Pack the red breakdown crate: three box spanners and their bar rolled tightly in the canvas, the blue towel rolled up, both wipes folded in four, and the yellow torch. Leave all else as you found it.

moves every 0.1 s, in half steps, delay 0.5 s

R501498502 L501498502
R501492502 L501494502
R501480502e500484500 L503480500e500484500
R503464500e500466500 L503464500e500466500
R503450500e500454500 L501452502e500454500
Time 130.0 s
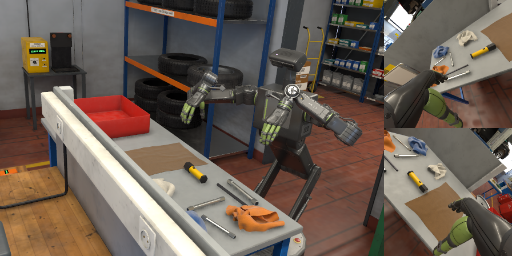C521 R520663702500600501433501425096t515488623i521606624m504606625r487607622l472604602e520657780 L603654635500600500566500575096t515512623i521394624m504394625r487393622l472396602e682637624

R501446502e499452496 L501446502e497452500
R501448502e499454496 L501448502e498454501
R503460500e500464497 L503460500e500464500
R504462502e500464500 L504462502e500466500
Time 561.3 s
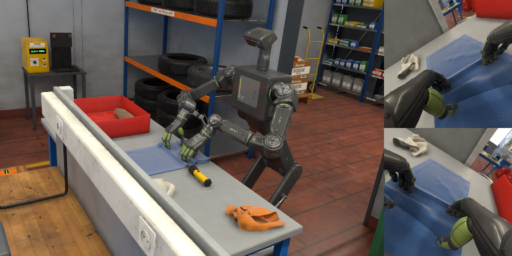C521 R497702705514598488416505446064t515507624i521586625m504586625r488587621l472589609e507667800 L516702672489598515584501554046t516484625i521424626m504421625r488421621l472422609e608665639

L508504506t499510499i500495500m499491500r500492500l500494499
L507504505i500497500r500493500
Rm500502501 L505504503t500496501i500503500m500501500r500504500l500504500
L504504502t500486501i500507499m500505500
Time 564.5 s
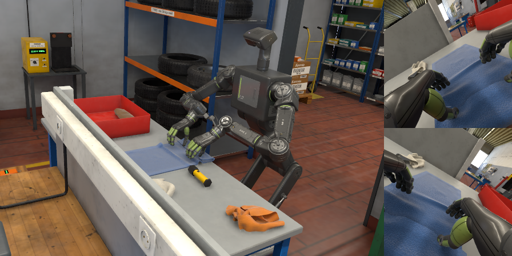C521 R501701708490596473418477448058t515509625i521583625m504583625r487584622l472586609e511672808 L523700676472596504582522553061t515491624i521416626m504416625r488416622l473414609e616670639

R513508510t500499500i500499500r500498500l500498500 L509506505497500500500
R516508510t500504500i500497500m500498500r500495500l500496500 L512506506t499500500
R516508510t500499500i500502500m500501500r500504500l500504500 L513508507
R516508510t499497500m500502500 L513508507
R517508512t499494500m500502500 L516508507l500501500
R517506512t498492500l500502500 L518506509t500505500
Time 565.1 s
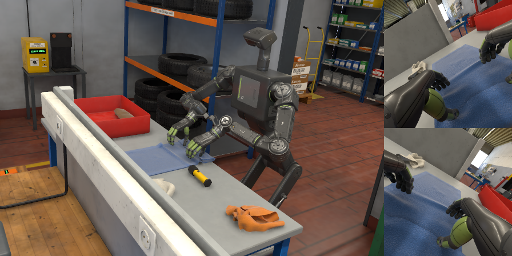C521 R501700708490596473418477448060t515507625i521583625m504583625r487583622l472584609e512672808 L523700676471596504582522553062t514493625i521416626m504416625r488416622l473414609e616670640

R517506512t498491500 L518506509t499506500
R517506512500500500500t498490500 L516506510t500507500
R517506512t498489500 L516506510t499508500
Rt498489500 L512506508t499509499
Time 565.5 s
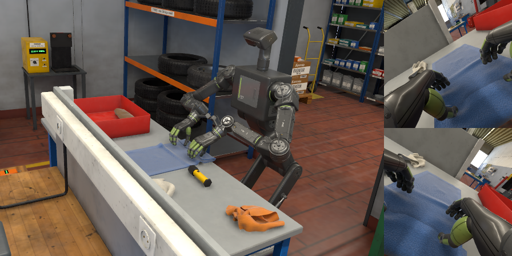C521 R504701710490596473418477448051t516516624i521581625m504582625r487581622l472583609e513673810 L525700677471596503582523552056t515487624i521416626m504416625r488416622l473414609e617670640

R507508505t498489500
Rt498489499 Lt499509500
Rt498489499 Lt499509500
Rt497488499 Lt499509500
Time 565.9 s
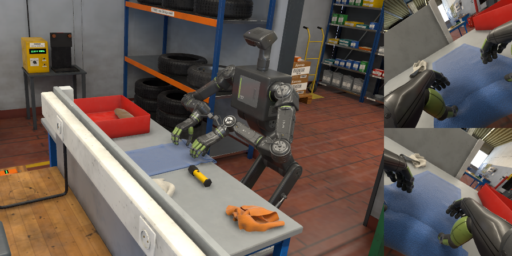C521 R507701712490596473418477448053t516515624i521583625m504583625r487584622l472586609e514673811 L528700679471596503582523552055t515486624i521416626m504416625r488416622l473415610e619671640

Lt499509500
Rt497490500
hold
Lt498507500
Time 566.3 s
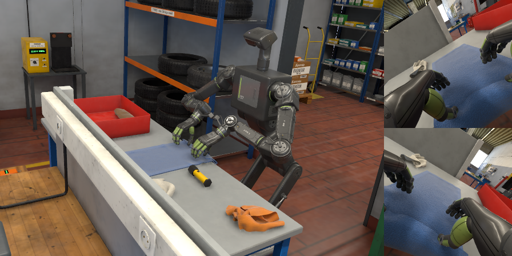C521 R508701712490596473418477448055t516513624i521583625m504583625r487584622l472586609e514674811 L529700680471596503582523552057t515488624i521416626m504416625r488416622l473415610e619671640

hold
Rt497491500 Lt498506500
hold
Rt497492500
